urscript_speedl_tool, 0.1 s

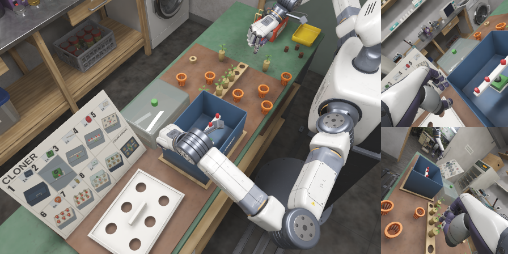R 263 804 940, -21 97 -15, -79 -26 -55, 0, tips 21 44 80, 18 48 125, 6 44 75, -10 40 66, -23 38 59. L -54 809 487, -4 99 10, 62 10 -77, 28, tips 15 -25 124, 24 -68 125, 6 -68 125, -10 -40 67, -22 -39 60. Base. Camera 1022, 0 82 57, 100 1 0

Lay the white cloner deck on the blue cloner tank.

speedl(in_tool([0.000, 0.000, 0.000, 0.00, 0.00, 0.00]), a=5) # right
rq_move(255) # right
set_thumb([0.000, 0.000, 0.000]) # right
set_index([0.000, 0.000, 0.000]) # right
set_middle([0.000, 0.000, 0.000]) # right
set_ring([0.000, 0.000, 0.000]) # right
set_little([0.000, 0.000, 0.000]) # right
speedl(in_tool([-0.226, 0.036, 0.013, -0.08, -0.05, -0.37]), a=5) # left
rq_move(181) # left
set_thumb([0.000, 0.000, 0.000]) # left
set_index([0.000, 0.000, 0.000]) # left
set_middle([0.000, 0.000, 0.000]) # left
set_ring([0.000, 0.000, 0.000]) # left
set_little([0.000, 0.000, 0.000]) # left
set_base([0.000, 0.000, 0.00])
